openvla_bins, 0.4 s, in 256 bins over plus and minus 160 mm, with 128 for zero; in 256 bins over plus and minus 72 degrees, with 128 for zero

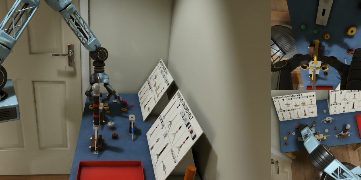R -208 69 1668, -1 98 18, 100 -1 8, 26, tips 0 -26 158, 30 123 159, 0 23 160, -30 124 157. Camera 791, 4 -93 -37

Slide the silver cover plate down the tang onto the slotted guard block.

129 115 145 121 131 127 86 128 119 130 128 128 128 128 137 130 128 128 128
